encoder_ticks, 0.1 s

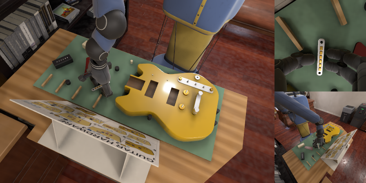R joints 124 10 -140 90 -54 34 -85, 843 -102 13, -4 -10 -99, -37 -92 11, 21, tips 0 -22 158, 15 22 161, -15 20 160. Torso joints 549. Base. Camera 1154 244 716, -47 -24 -85, -56 82 8
3458,2165,452,3074,1433,2432,1084,21,0,-22,158,15,22,161,-15,20,160,549,0,0,2048

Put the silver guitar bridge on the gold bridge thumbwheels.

3453,2169,460,3072,1423,2428,1079,12,0,-18,159,15,16,161,-15,16,160,550,0,0,2048
